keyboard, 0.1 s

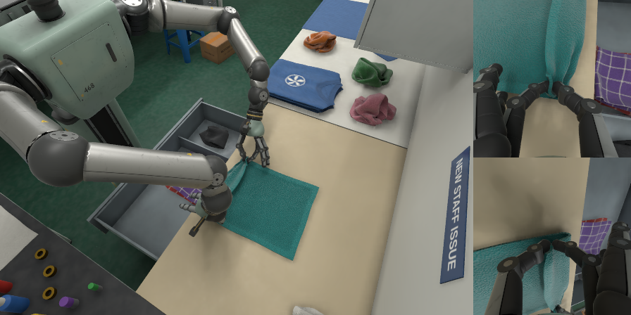R -126 776 333, -22 95 22, -84 -30 46, 0, tips 0 -11 143, 23 89 140, 0 7 144, -23 82 144. L 4 777 561, -20 74 -64, -91 10 41, 0, tips 0 8 146, 23 -77 145, 0 -9 148, -23 -77 145. Base. Camera 1592, -4 81 59, 100 4 0

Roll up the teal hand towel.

R> x1 L> d1
